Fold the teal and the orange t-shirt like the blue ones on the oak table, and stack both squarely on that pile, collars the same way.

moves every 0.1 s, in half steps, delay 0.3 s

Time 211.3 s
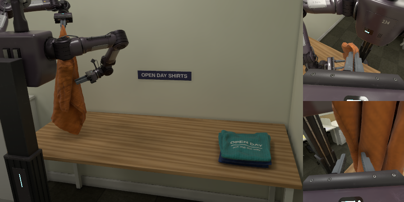C519 R373627721411526463462500592039e453557678 L361545738510559420401499487003e281510730

R491500495
hold
hold
hold
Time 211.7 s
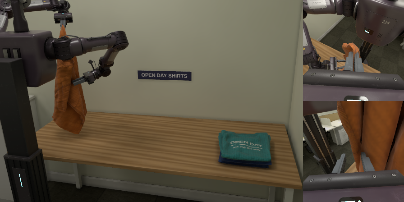C519 R370628719411526463462500592039e453558678 L361545738510559420401499487003e281510730

hold
hold
hold
hold
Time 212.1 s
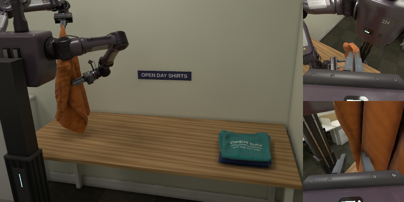C519 R370628719411526463462500592039e453558678 L361545738510559420401499487003e281510730

hold
hold
R498498499
R502496501
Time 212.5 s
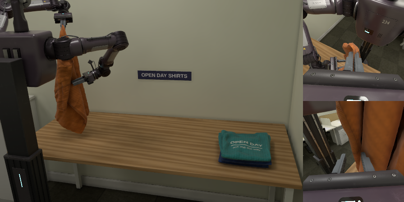C519 R370628719411526463462500592039e453558678 L361545738510559420401499487003e281510730

R504496501
R510496503500502500500
R514494504500504500500
R517492507500504500500
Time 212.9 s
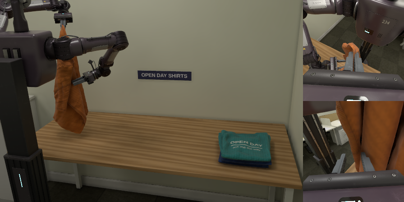C519 R370628719411526463462500592039e453558678 L361545738510559420401499487003e281510730

R519492507500504500500
R519492507
R519492507501504498500
R514490504500506500500
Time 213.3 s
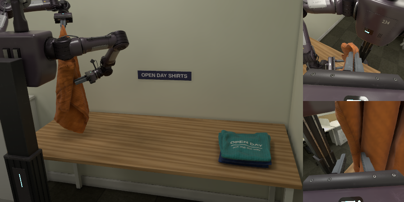C519 R374627721410525465464500593039e454557677 L361545738510559420401499487003e281510730

R507488496500508500500
R503486490500510500500
R501486488500510500500
R499490487500508500500
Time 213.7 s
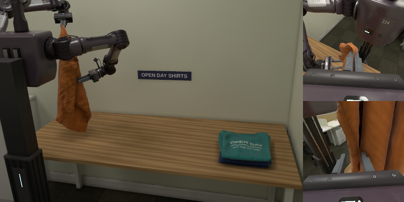C519 R378625723409526469467500595039e455556674 L361545738510559420401499487003e281510730

R498492491
R497496497500502500500
hold
hold
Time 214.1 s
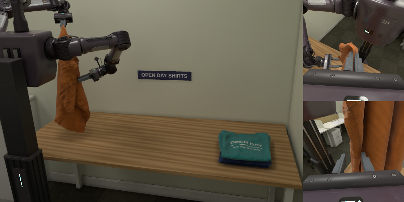C519 R379623721407525475474500597039e458556667 L361545737510559420401499487003e281510730

hold
hold
hold
hold
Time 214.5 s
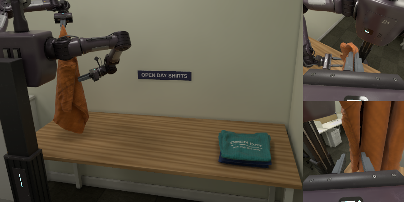C519 R379622721406525476475500597039e458557666 L361545738510559420401499487003e281510730

hold
hold
hold
hold
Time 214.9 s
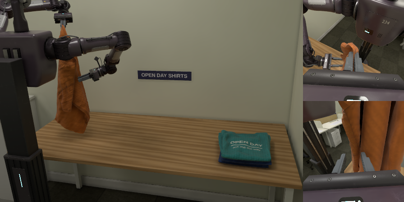C519 R379622720406525476475500597039e458557666 L361545738510559420401499487003e281510730

hold
hold
hold
hold
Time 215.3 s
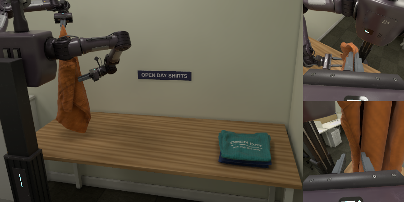C519 R379622721406525476475500597039e458557666 L361545738510559420401499487003e281510730

hold
hold
hold
hold
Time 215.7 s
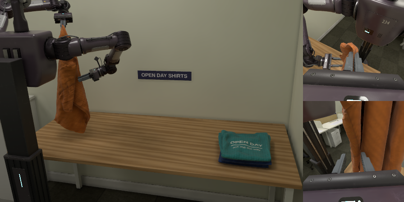C519 R379622720406525476475500597039e458557666 L361545738510559420401499487003e281510730

hold
hold
hold
hold
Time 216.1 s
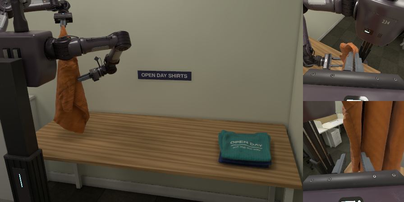C519 R379622721406525476475500597039e458557666 L361545738510559420401499487003e281510730

hold
hold
hold
hold
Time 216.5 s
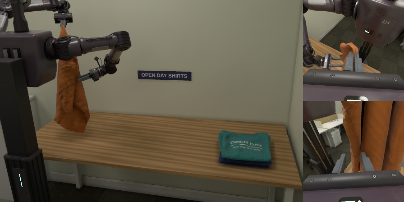C519 R379622721406525476475500597039e458557666 L361545738510559420401499487003e281510730

hold
hold
hold
hold
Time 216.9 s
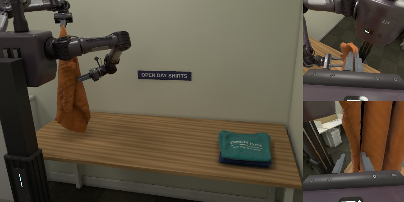C519 R379622721406525476475500597039e458557666 L361545738510559420401499487003e281510730

R501498498
R502496499501498498500
R506496500501496498500
R508496502500494500500
R510496503500492500500
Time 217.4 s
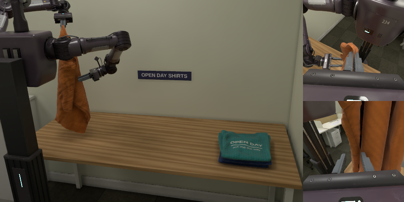C519 R380622721406525476475500597039e458556666 L361545738510559420401499487003e281510730

R510494503500492500500
R507496498500490500500
R504498493500488500500
R500500492500488500500
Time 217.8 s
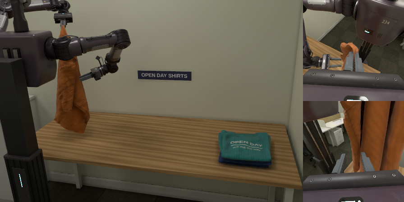C519 R382621721408526471470500595039e457554669 L361545738510559420401499487003e281510730

R498500491500490500500
R496500491501492498500
R492500492501494498500
R488502493
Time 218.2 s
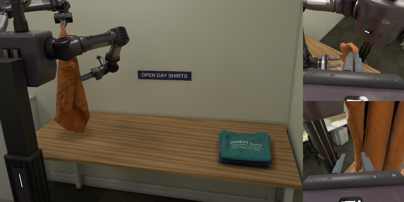C519 R383621721410525463462500593039e454552674 L361545738510559420401499487003e281510730

R484502491
R482502491
R482502491
R483502493
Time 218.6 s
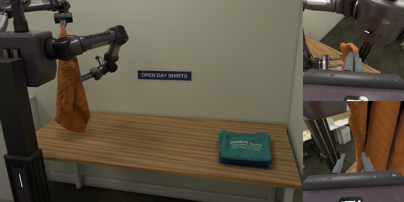C519 R382622719412526460459500591039e453550677 L361545738510559420401499487003e281510730

R483502493
R484502491
R483504493
R483504493
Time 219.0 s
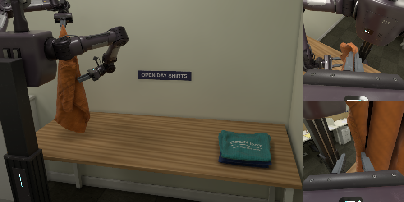C519 R379623718412526460459500591039e453552676 L361545738510559420401499487003e281510730

R481502493
R483502493
R483502493
R483502493
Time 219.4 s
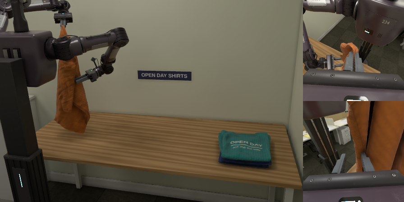C519 R375624717412526460459500591039e454553676 L361545738510559420401499487003e281510730

R485502496
R488502497
R491500495
hold
